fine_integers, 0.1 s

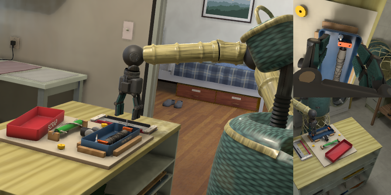R 759 -99 114, 0 0 -100, -94 -34 0, 64. Camera -547 1063 575, 70 -68 -22, -67 -73 11
75853,-9856,11394,25676,-18040,24,6378

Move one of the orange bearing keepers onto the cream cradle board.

74599,-8698,11269,26580,-16670,-115,6378
